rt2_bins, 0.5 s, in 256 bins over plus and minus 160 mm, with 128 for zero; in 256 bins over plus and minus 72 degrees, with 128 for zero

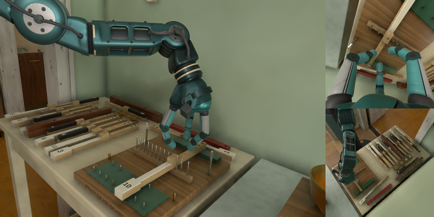R 226 -557 85, 6 2 -100, 62 79 6, 36, tips 0 -17 153, 28 16 153, -26 15 152. Base. Camera -321 -524 358, 94 5 -33, 7 -100 6

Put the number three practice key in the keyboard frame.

0 177 187 154 128 136 118 202 128 128 128 128 128 127 128 128 128 128 128 128
